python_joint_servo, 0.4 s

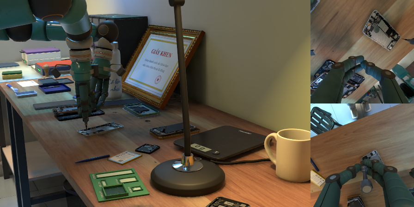R joints 119 58 -94 103 98 -73 -6, 507 -119 75, 1 0 -100, 25 97 0, 4, tips 0 -11 144, 12 10 146, -12 11 145. L joints 108 27 -70 46 -81 95 -95, 581 20 57, -28 -12 -95, -70 -65 29, 0, tips 0 4 144, 12 -4 146, -12 -5 146. Torso joints 383. Base. Camera 172 -1256 391, 43 87 -25, 90 -45 -2
right.servo_j([2.082, 1.006, -1.647, 1.791, 1.703, -1.274, -0.113])
right.gripper.move(0.004)
right.move_thumb(0.000, -0.011, 0.144)
right.move_index(0.012, 0.010, 0.146)
right.move_middle(-0.012, 0.011, 0.145)
left.servo_j([1.878, 0.465, -1.222, 0.811, -1.408, 1.655, -1.657])
left.gripper.move(0.000)
left.move_thumb(0.000, 0.004, 0.144)
left.move_index(0.012, -0.004, 0.146)
left.move_middle(-0.012, -0.005, 0.146)
torso.move(0.383)
base.move(0.000, 0.000, 0.000)

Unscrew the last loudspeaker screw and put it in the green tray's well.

right.servo_j([2.105, 1.003, -1.676, 1.790, 1.725, -1.258, 0.350])
right.gripper.move(0.000)
right.move_thumb(0.000, 0.009, 0.135)
right.move_index(0.012, -0.006, 0.138)
right.move_middle(-0.012, -0.006, 0.138)
left.servo_j([1.880, 0.466, -1.222, 0.812, -1.407, 1.656, -1.656])
left.move_thumb(0.000, 0.003, 0.144)
left.move_index(0.012, -0.002, 0.146)
left.move_middle(-0.012, -0.004, 0.145)
